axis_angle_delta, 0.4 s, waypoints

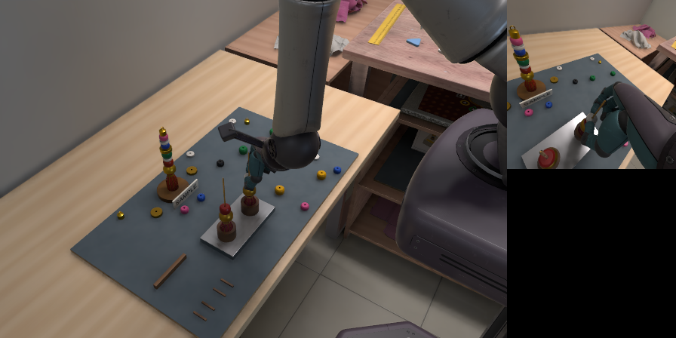R 469 59 875, 28 19 -94, 55 -83 0, 7, tips 18 31 107, 18 61 108, 6 44 66, -10 42 59, -21 41 53. Base. Camera 60 566 1512, 45 -58 -68, -79 -61 -1

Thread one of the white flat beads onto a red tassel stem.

position: 0.0 0.0 -0.6; gripper: 1.4; thumb: -0.1 -0.6 0.1; index: -0.1 0.5 -0.1; middle: 0.0 0.0 -0.1; ring: 0.0 0.0 0.0; little: 0.0 0.0 0.0
base: 0.0 0.0 0.0
